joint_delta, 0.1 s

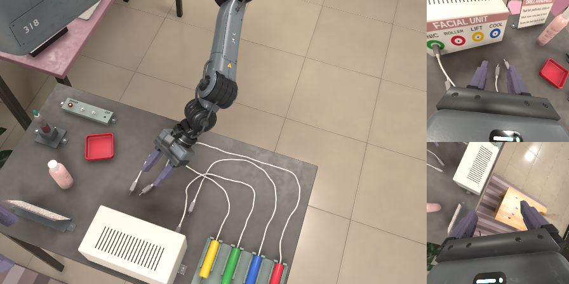R joints 47 115 -53 144 -46 -3 -113, 344 -395 1025, 47 14 -87, 78 -53 34, 94. L joints 44 32 -80 95 -41 3 -146, 366 -58 785, -12 -79 -61, -99 16 0, 44. Torso joints 727. Base. Camera 772 -318 1833, -29 37 -88, 77 64 2

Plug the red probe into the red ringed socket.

L483483490471520502482490
